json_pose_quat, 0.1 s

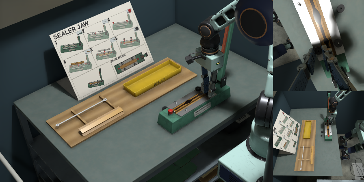R 405 -106 95, 0 0 -100, 100 -10 0, 20. Base. Camera -523 875 1151, 65 -45 -61, -61 -79 -8
{"arm": {"position": [0.405, -0.106, 0.095], "rotation": [0.000, 0.740, 0.672, 0.000], "gripper": 0.020}, "base": [0.000, 0.000, 0.000]}

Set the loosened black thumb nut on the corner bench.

{"arm": {"position": [0.405, -0.106, 0.096], "rotation": [0.000, 0.741, 0.671, 0.000], "gripper": 0.012}}
